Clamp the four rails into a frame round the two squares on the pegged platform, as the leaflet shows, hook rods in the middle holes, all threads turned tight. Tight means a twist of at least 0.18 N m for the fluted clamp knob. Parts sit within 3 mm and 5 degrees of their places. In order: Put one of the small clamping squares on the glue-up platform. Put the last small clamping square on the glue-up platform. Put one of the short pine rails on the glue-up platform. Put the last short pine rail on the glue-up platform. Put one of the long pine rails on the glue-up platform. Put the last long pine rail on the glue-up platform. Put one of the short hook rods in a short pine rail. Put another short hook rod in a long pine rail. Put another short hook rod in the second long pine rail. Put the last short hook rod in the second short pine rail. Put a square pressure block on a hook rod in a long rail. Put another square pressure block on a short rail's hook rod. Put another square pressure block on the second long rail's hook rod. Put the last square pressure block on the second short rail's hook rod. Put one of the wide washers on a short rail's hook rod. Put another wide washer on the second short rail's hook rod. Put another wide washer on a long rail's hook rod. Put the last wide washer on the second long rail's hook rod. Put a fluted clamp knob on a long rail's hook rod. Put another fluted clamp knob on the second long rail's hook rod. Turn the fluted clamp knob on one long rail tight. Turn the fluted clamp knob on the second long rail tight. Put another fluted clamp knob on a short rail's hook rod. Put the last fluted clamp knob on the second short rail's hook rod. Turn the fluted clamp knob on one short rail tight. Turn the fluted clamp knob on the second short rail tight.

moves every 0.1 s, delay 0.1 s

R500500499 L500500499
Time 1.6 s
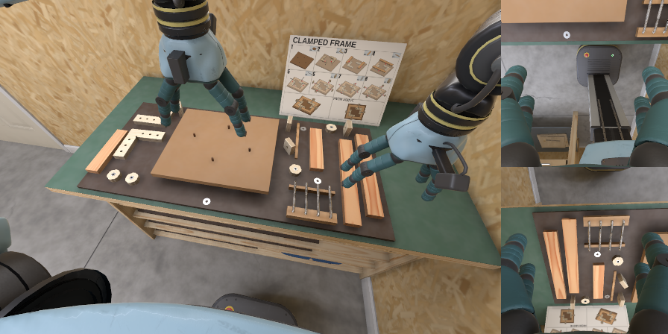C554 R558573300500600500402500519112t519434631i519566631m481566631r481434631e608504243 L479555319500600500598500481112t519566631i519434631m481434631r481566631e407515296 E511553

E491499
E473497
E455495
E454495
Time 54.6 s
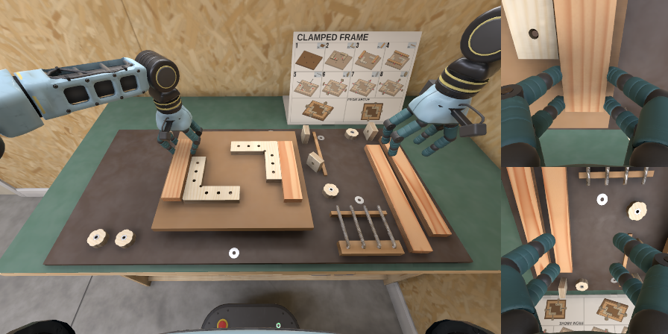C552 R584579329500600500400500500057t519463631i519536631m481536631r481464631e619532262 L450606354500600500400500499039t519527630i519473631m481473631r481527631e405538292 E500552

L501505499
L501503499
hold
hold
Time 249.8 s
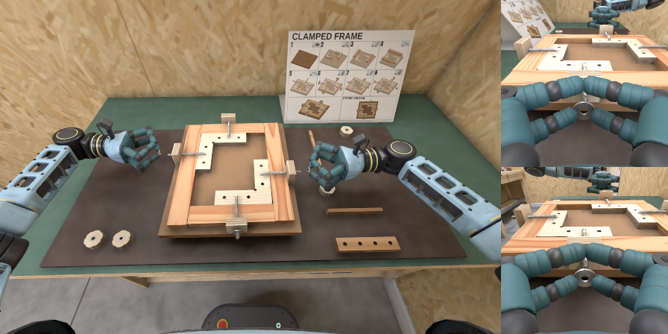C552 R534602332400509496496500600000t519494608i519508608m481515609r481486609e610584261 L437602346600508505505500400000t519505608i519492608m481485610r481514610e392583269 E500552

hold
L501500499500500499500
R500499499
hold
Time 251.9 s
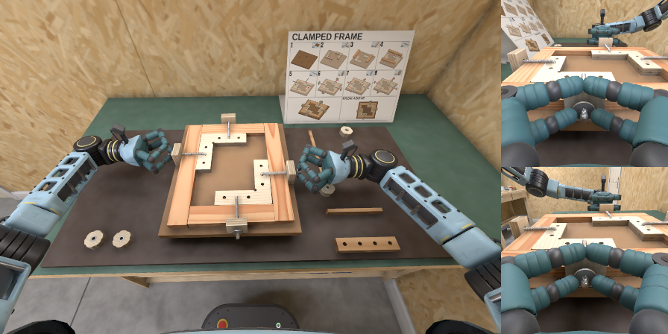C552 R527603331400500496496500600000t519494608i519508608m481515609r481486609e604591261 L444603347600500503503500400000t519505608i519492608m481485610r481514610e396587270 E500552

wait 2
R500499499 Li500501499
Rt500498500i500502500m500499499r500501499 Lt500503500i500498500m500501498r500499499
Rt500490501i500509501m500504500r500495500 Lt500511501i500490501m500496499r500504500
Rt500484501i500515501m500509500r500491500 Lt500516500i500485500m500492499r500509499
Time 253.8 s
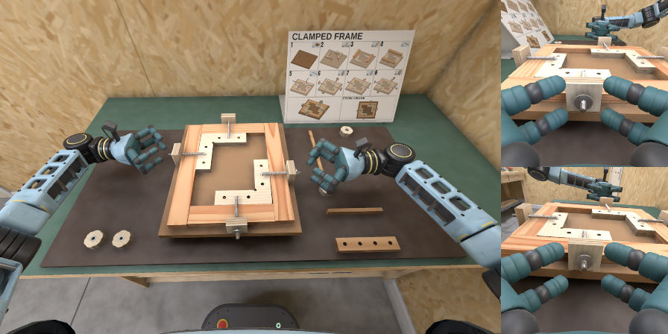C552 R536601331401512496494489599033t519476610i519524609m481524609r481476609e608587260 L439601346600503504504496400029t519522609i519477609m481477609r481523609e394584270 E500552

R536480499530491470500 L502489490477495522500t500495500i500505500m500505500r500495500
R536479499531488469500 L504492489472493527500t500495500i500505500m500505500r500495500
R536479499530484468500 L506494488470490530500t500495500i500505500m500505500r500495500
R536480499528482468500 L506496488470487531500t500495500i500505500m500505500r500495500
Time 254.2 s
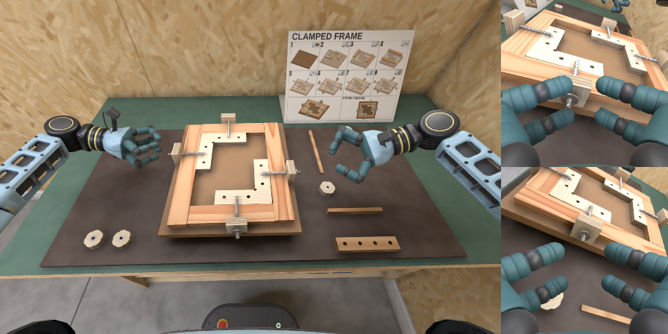C552 R549595332412547496474459588033t519476610i519524609m481524609r481476609e616575260 L440598344595532504514470406017t519516609i519483609m481483609r481517609e386576265 E500552

R535480499526479468500 L506496488472484531500t500495500i500505500m500505500r500495500
R535480499524477468500e502478512 L506495488473481531500t500495500i500505500m500505500r500495500
R534480499521474468500e499480515 L507495488475479531500t500495500i500505500m500505500r500495500
R534480499518473468500 L507496488477476531500t500495500i500505500m500505500r500495500
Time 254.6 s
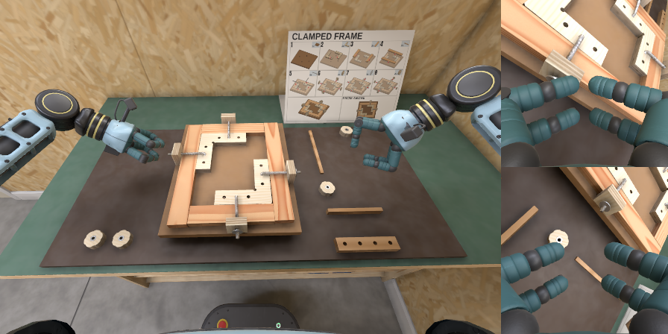C552 R562589332438578497436452561033t519475610i519524609m481524609r481476609e618567262 L442598340575566504547452426006t519510609i519488609m481488609r481512609e380566263 E500552

R534481499515471468500 L507496488479474531500t500495500i500505500m500505500r500495500
R533481499513469467500e495483517 L508496488482472531500i500505500m500505500r500495500
R530483499509470469500e497477514 L508496488485471532500t500499500i500501500m500501499r500499499
R527484499506473473500e499476509 L508497488488470532500t500498499i500503498m500503498r500497498
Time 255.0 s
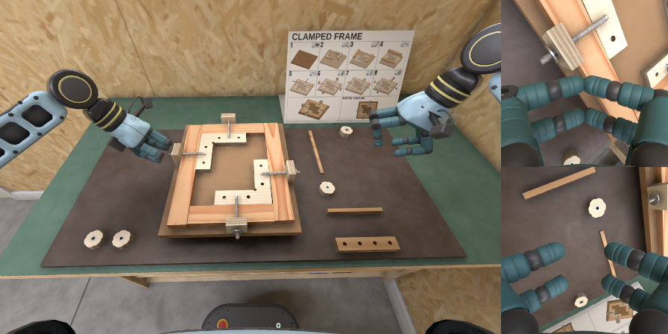C552 R574584332469595498409471529033t519475610i519525609m481524609r481476609e617561267 L443598336548588503578459454000t519506609i519493609m481493609r481507609e381561267 E500552

R521488498504480479500e500480505 L507497490491471529500
R514492498502486486500e499488504 L507497491494473526500
R507496498501492492500e499493503 L505498492496480520500
L503499494498486514500
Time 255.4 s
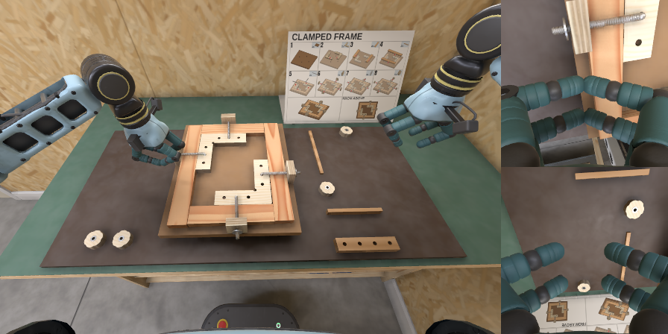C552 R583579332498600499400498500033t519475610i519525609m481524609r481476609e617553269 L445597332509600501599491493000t519505609i519493609m481494609r481506609e387559277 E500552

R500499499 L501500497499492507500
L501499498
L500499498500499501500
hold
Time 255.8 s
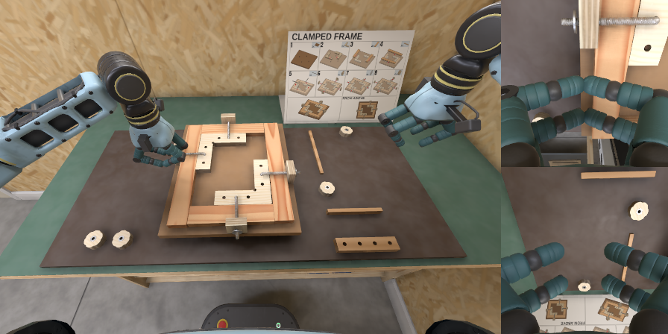C552 R583579332500600500400500498033t519475610i519525609m481524609r481476609e617552269 L446597331500600500600500503000t519505609i519493609m481494609r481506609e390558281 E500552

L500500499
Lt500499499
hold
L499500499
R499500499 L499501499
Li500502499
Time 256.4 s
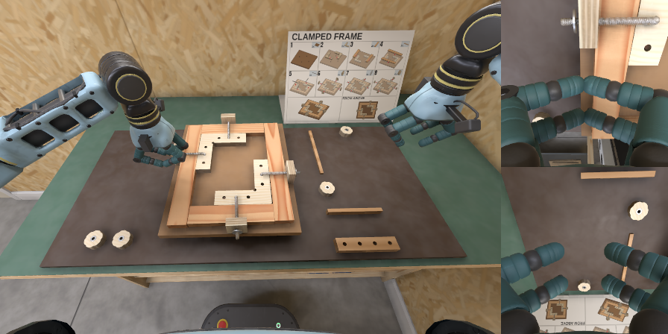C552 R583579332500600500400500498033t519475610i519525609m481524609r481476609e617552269 L446597331500600500600500503000t519506609i519493609m481494609r481506609e390558281 E500552

hold
Lt500499499m500502499
Lr500498499
Li500502498
B498499500
B489497501
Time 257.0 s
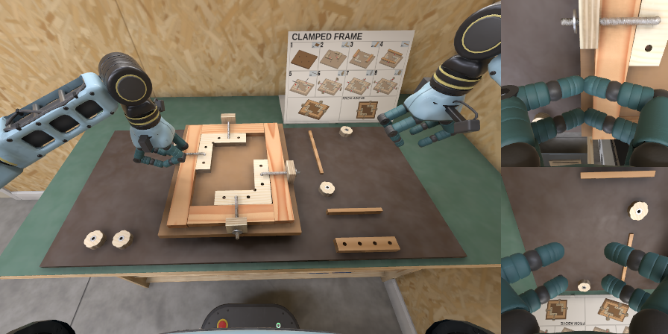C552 R583579332500600500400500498033t519475610i519525609m481524609r481476609e617552269 L446598331500600500600500503000t519506609i519493609m481494609r481507609e390558281 E500552

B476494502
B462491502
L501496493i500501499 B451488503
Lt500500499 B444487503
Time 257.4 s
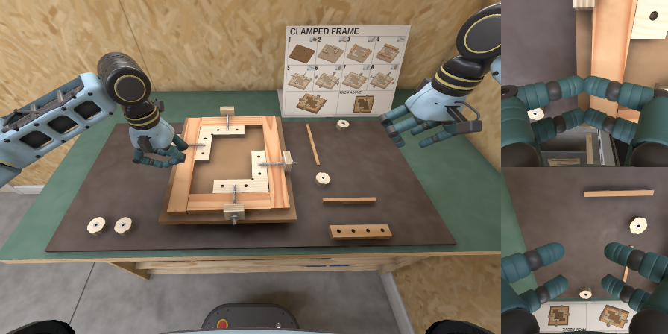C553 R583579331500600499400500498033t519475610i519525609m481524609r481476609e617552270 L446598330500600500600500503000t519506609i519493609m481494609r481507609e390558281 E500552

B442486504
Lm500501498 B445486504
B451488503
B460490502
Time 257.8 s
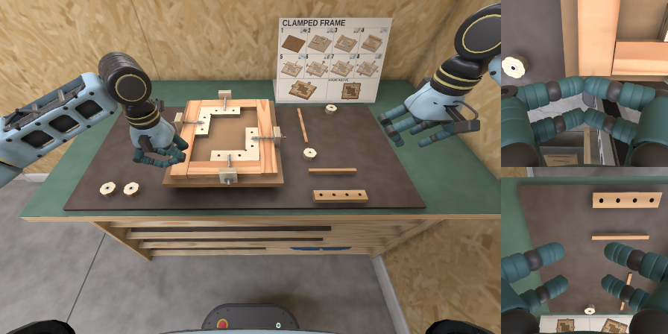C552 R583579332500600500400500498033t519475610i519525609m481524609r481476609e616553273 L446597332500600501600500503000t519506608i519493609m481493609r481506609e389558284 E500552

Lt500499500i500502499m500502499 B472493502
B486497501
hold
hold
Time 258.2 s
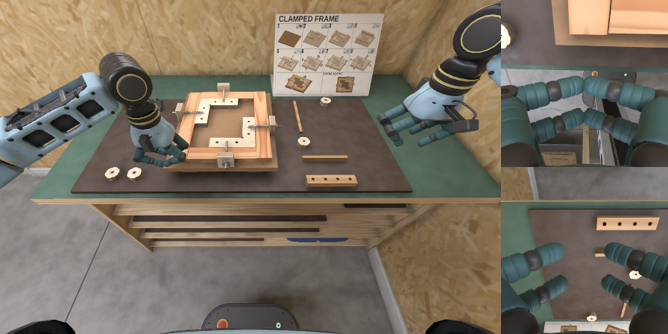C552 R583579333499600500400499498033t519475610i519525609m481524609r481476609e616553272 L446597332500600501600500503000t519506609i519493609m481493609r481506609e390558283 E500552

hold
Lt500498499r500499499
hold
L500499497500500500500
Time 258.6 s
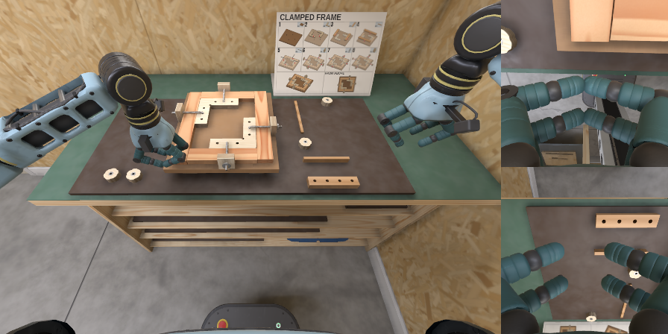C552 R583579332500600500400500498033t519475610i519525609m481524609r481476609e617552269 L446597331500600500600500503000t519506609i519493609m481493609r481506609e390558280 E500552

hold
hold
hold
hold
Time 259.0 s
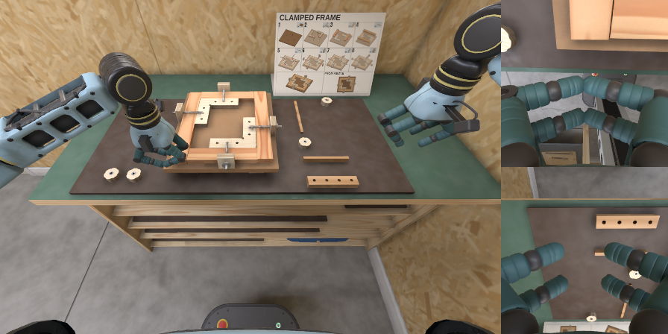C552 R583579332500600499400500498033t519475610i519525609m481524609r481476609e617552269 L446598331500600500600500503000t519506609i519493609m481493609r481507609e390558281 E500552

Lt500499500
hold
L500502499t500499499
L500506499
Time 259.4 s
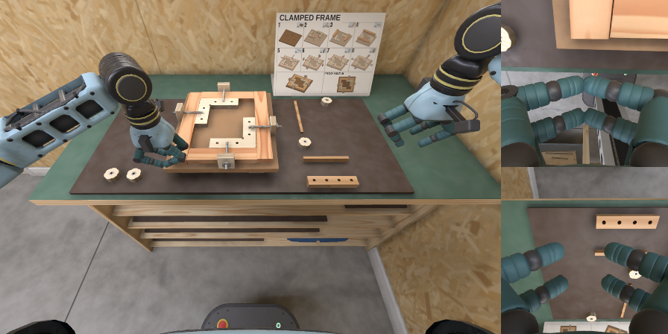C552 R583579332500600500400500498033t519475610i519525609m481524609r481476609e617552269 L446598331500600500600500503000t519506609i519493609m481493609r481507609e390558281 E500552

L500511499
L499516498
L499519498i500501499
L499520498
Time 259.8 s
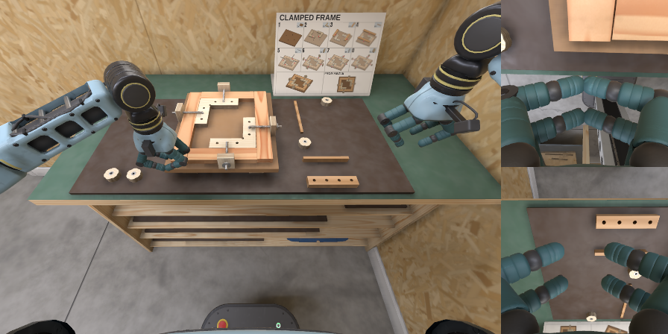C552 R583579332500600500400500498033t519475610i519525609m481524609r481476609e617552269 L446602331500600500600500503000t519506609i519493609m481493609r481507609e390559280 E500552

L500520498
L500521498
L500520499
L499518499
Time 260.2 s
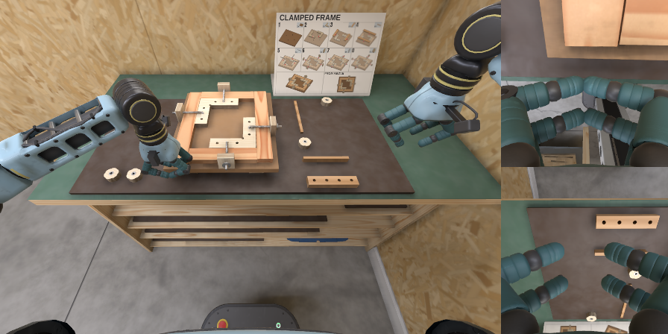C552 R583579332500600500400500498033t519475610i519525609m481524609r481476609e617552269 L446609331500600500600500503000t519506609i519492609m481493609r481507609e390562279 E500552

L500514501
L500510502
L500506504
L499502504
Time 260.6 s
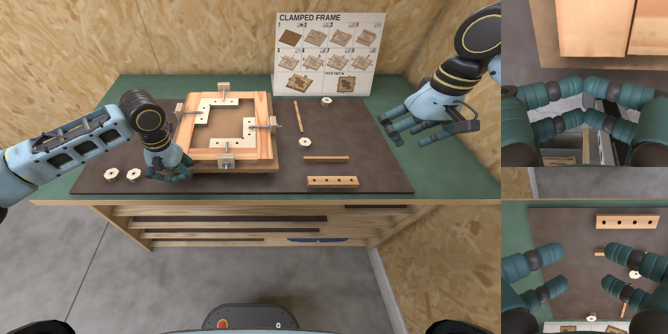C552 R583579332500600500400500498033t519475610i519525609m481524609r481476609e617552269 L446614332500600500600500503000t519506609i519492609m481493609r481507609e390564279 E500552

L499500504
L500499503
L500500502
L500500501
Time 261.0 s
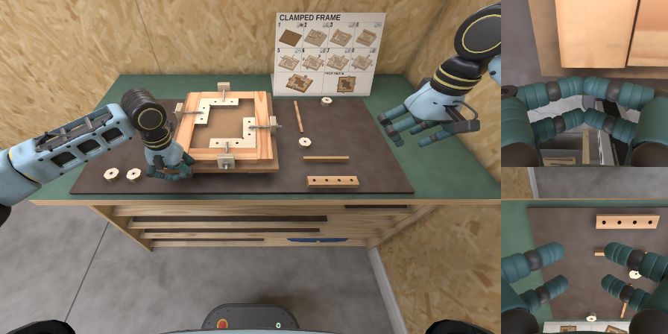C552 R583579332500600500400500498033t519475610i519525609m481524609r481476609e617552269 L446615333500600500600500503000t519506609i519492609m481493609r481507609e391564280 E500552

Li500502499
hold
L500499496
L500499493
L499499492
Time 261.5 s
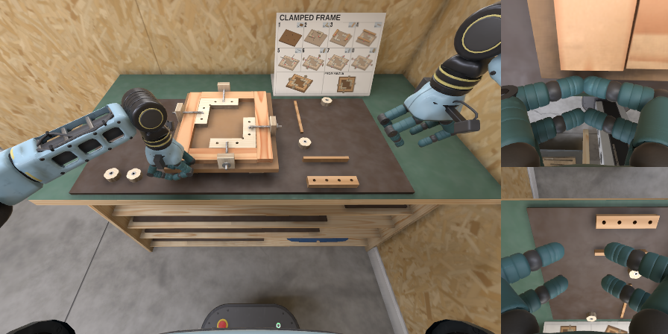C552 R583579332500600500400500498033t519475610i519525609m481524609r481476609e617552269 L446615333500600500600500503000t519506609i519493609m481493609r481507609e391564280 E500552

L499500493
L500500495
hold
L500499498
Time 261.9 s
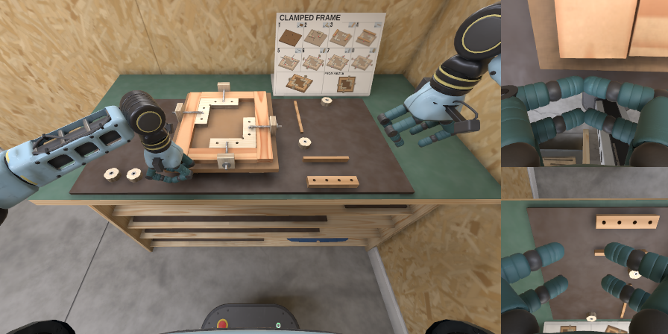C552 R583579332500600500400500498033t519475610i519525609m481524609r481476609e617552269 L446615331500600500600500503000t519506609i519493609m481493609r481507609e390564279 E500552

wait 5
L499499499
hold
hold
Lr500498499
hold
hold
Ri500500501m500501501r500499501
Rt500493509i500507509m500507509r500493509
Rt500480518i500521519m500521519r500479519
